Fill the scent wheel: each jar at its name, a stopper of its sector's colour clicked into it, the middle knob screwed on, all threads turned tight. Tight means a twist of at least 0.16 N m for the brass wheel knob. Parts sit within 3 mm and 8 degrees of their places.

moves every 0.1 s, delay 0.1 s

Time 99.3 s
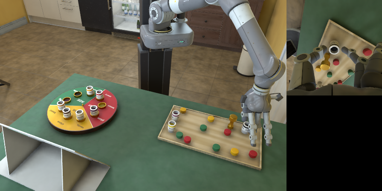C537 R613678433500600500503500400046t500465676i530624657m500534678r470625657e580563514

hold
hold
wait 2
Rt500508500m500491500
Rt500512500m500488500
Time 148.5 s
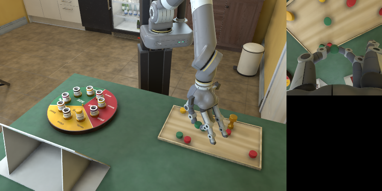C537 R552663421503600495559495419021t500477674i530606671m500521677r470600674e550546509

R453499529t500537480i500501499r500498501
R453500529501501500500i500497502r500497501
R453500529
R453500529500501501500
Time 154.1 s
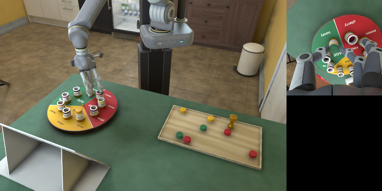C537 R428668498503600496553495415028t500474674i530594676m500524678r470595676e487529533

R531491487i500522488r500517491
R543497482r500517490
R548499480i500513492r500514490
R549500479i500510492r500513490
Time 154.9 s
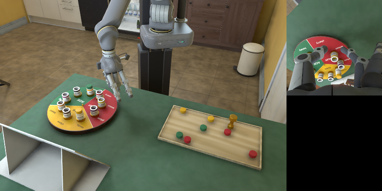C537 R464665483502600496553496415041t500467675i530624657m500531678r470623658e507522533

R549500479
R549500479
R549500480
R548500480
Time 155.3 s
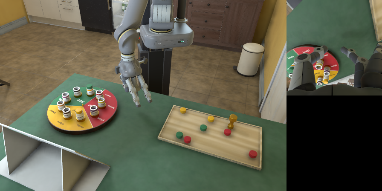C537 R486665474502600496553496415041t500467675i530625657m500531678r470624657e517521532

R549500479
R549500479
R549500479
R549500479
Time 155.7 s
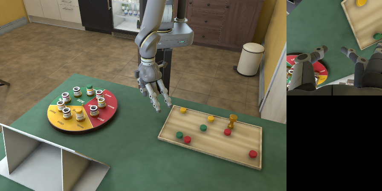C537 R508665464502600496553496415041t500467675i530624657m500531678r470624657e527522530

R549500480
R548500480e525507494
R548500480
R549500479
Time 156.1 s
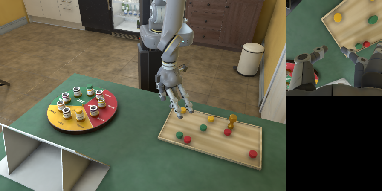C537 R529665456502600497553496415041t500467675i530624657m500531678r470624657e538525527

R549500479
R549500480
R549500480
R548500479
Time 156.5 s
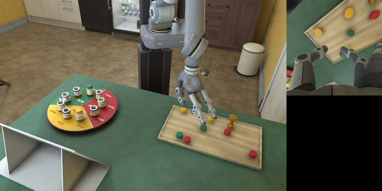C537 R551665446502600497553496415041t500467675i530624657m500531678r470624657e548530524

R548500479
R548502480
R549504480
R547508480e525525490
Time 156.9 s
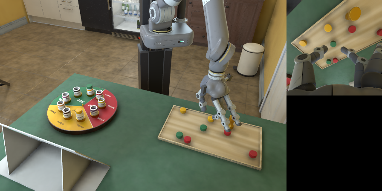C537 R573665437502600497553496415041t500467675i530624657m500531678r470624657e558537520

R543513481
R533519486
R522522491499500499500
R511520495
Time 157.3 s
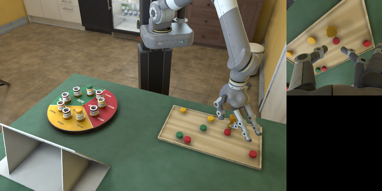C537 R590672430502600497553496415041t500467675i530624657m500531678r470624657e568549515

R503515498
R499508500
R499502500
hold
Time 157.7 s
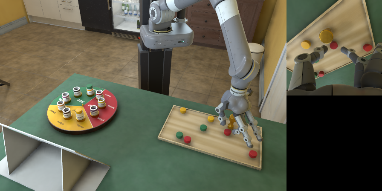C537 R591677429503600496553495415041t500467675i530624657m500531678r470624657e570554512

hold
hold
R500504500
R500508501
R500513500
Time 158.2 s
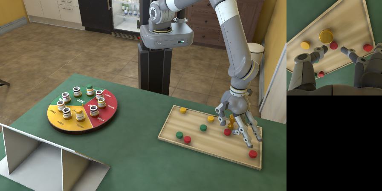C537 R591679429503600496553495415041t500467675i530624657m500531678r470624657e570554512

R500514500
R500512500
R500507500
R500503500
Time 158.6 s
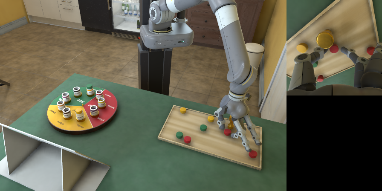C537 R592684429503600496553495415041t500467675i530624657m500531678r470624657e570557510

hold
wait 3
Rt500507500m500492500
Rt500511500m500489500
Rt500511500m500489500
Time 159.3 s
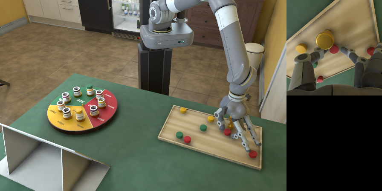C537 R592684429503600496553495415039t500468675i530624657m500530678r470624657e570558510

Rt500504500m500498500
Rt500509497i500499501m500483494r500497503
Rt500524489i500495504m500461479r500495505
Rt500537479i500492507m500445462r500493506
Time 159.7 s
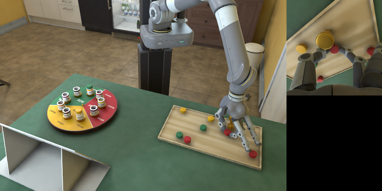C537 R592684429503600496553495415025t500475676i530624657m500523678r470624657e570558510

Rt500537479i500493506m500445462r500492506
R500495500t500538479i500492506m500444462r500492506
R499487500i500491506r500492506
R495476502i500493505r500492505
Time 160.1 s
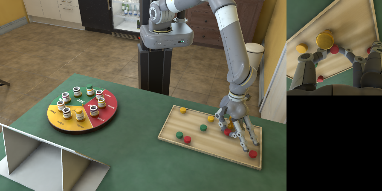C537 R592684429503600496553495415021t500477674i530616665m500521677r470615665e570557510

R489465504i500492505r500492505
R478463507i500492505r500492505
R465468510i500494503r500492505
R456477513i500495502r500493504
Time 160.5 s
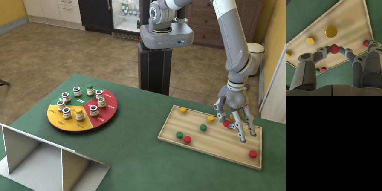C537 R586670431503600495553495415021t500477674i530606671m500521677r470605671e566547515

R451485514i500496502r500496502
R450492515i500494503e480481509
R450497515i500494503r500498501
R450499515
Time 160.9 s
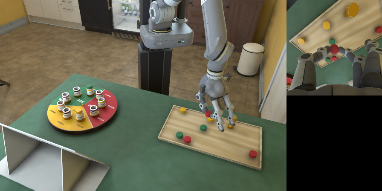C537 R566663437503600495553494415021t500477674i530599674m500521677r470599675e556536520

R449500515
R449500516
R450500516
R450500515
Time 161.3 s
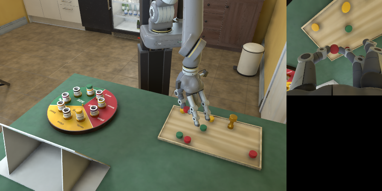C537 R543663444503600496553495415021t500477674i530595676m500521677r470598676e545530523

R449500515
R448500515
R449500516
R449500515
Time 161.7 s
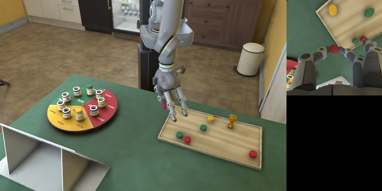C537 R521663451503600496553495415021t500477674i530595676m500521677r470598676e535527524

R449500515
R449500515e482498501
R450499515500501501500e482499501
R450500515e479500501
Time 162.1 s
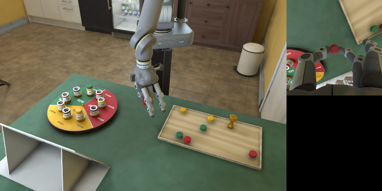C537 R498663457503600496553495415021t500477674i530595676m500521677r470598676e525525525

R449500516
R449500515
R449500515
R450500515
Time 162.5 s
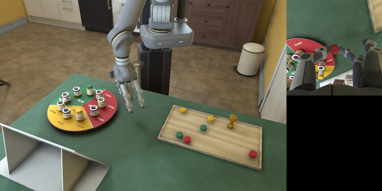C537 R476663464503600496552495415021t500477674i530595676m500521677r470598676e514525526

R451501515
R456502513
R463502512
R474504508
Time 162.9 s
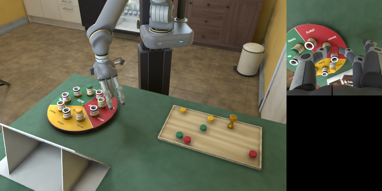C537 R454663470503600496552495415021t500477674i530595676m500521677r470598676e503528526

R486508504
R495508501
R499504501
hold
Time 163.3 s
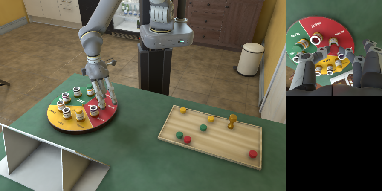C537 R447666473503600496552495415021t500477674i530595676m500521677r470598676e498530525

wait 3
R500500500
hold
hold
R500503500
